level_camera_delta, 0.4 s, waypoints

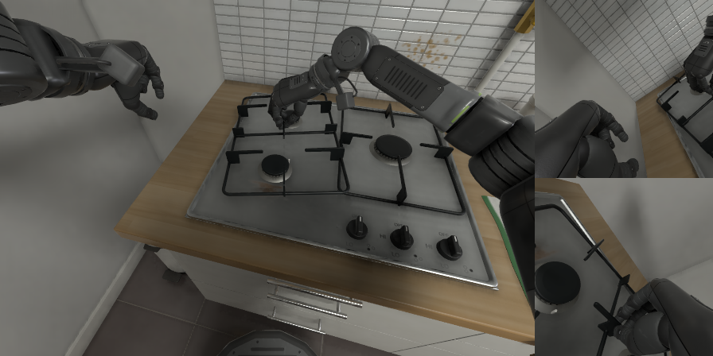R 43 364 486, -7 97 22, -100 -8 5, 0, tips 15 42 124, 22 54 126, 2 55 127, -11 48 118, -27 49 109. L -188 221 353, 5 94 35, -13 35 -93, 14, tips 15 -26 124, 15 -67 125, 7 -43 74, -10 -40 66, -22 -40 59. Base. Head 0 45. Camera 611, 0 76 65, 100 0 0

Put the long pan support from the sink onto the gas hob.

R500516501499498499500t501537478i496473485m502488494r500500501l499501500 L500500500500500500501t500500500i499500500m500501499r500500500l500500500 B500500500
